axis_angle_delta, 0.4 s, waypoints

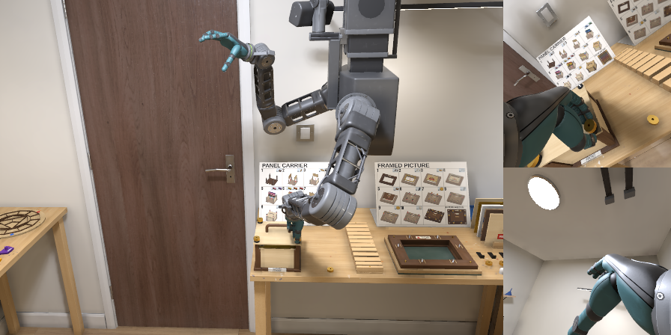R 503 91 834, 53 77 -34, 48 6 88, 96, tips 15 -12 123, 21 106 124, 4 106 125, -13 107 122. L 226 100 148, 0 0 -100, -6 100 0, 27, tips 15 -26 124, 24 -68 125, 6 -68 126, -10 -40 63. Base. Camera 210 1599 992, 11 -93 -35, -99 -11 -3

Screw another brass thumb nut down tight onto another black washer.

right thumb: 0.0 0.0 0.0
left position: -0.2 -0.2 0.0; rotation: -0.01 -0.01 1.00 39.7; gripper: 2.8; thumb: 0.0 0.1 0.1; middle: 0.0 0.0 0.0; ring: 0.0 0.0 0.2
base: 0.0 0.0 0.0
